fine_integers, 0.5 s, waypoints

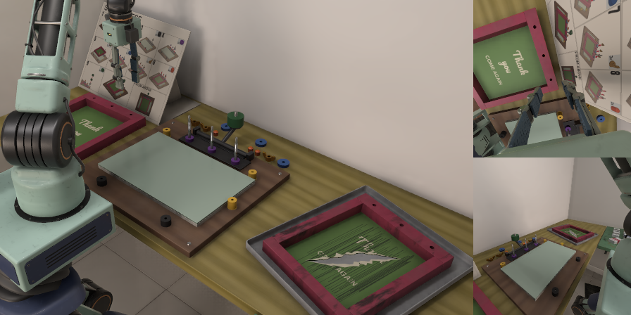R 518 320 952, 0 -1 -100, 100 1 0, 50. Base. Camera -387 -781 1621, 66 49 -56, 62 -79 3
51789,31978,95201,22076,22276,-105,5041,0,0,0

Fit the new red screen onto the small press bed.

51251,39343,90386,21985,22385,27,5039,1,1,1
